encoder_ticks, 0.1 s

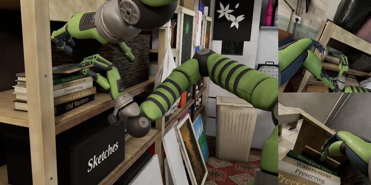R joints 43 60 51 124 -54 -102 -59, 673 -188 437, 96 0 27, -27 0 96, 5, tips 15 30 147, 24 49 144, 7 50 144. L joints -24 -11 2 138 12 -10 33, 482 23 509, 30 -81 -51, -95 -25 -17, 118, tips 15 27 141, 23 -110 144, 6 -110 144. Torso joints 354. Camera 175 538 550, 38 -90 -21, -92 -39 2
2534,2732,2630,3453,1437,890,1379,5,15,30,147,24,49,144,7,50,144,1769,1919,2072,3622,2183,1933,2427,118,15,27,141,23,-110,144,6,-110,144,354

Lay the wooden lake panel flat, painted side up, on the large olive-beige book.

2549,2742,2657,3452,1407,898,1364,0,17,46,146,21,38,139,6,43,141,1770,1919,2072,3621,2183,1934,2426,118,15,27,141,23,-110,144,6,-110,144,354
